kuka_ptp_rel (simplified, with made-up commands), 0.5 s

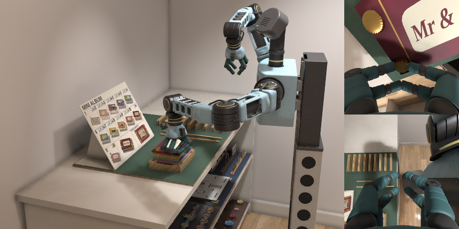R joints 158 18 -103 114 -26 109 90, 224 -101 1178, -7 -47 -88, -99 15 0, 11, tips 19 -13 130, 19 14 131, -19 14 131, -19 -14 131. L joints 88 67 -94 113 -92 91 -79, 417 289 900, -8 6 -99, -59 -81 0, 14, tips 19 15 108, 19 -15 108, -19 -5 104, -19 5 103. Torso joints 666. Base. Camera 57 2023 1669, 20 -93 -32, -98 -21 0

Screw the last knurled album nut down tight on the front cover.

L: PTP_REL {A1 -0.25, A2 -0.27, A3 0.29, A4 -0.10, A5 -1.66, A6 0.48, A7 -15.98}
L: GRIP(0.0)
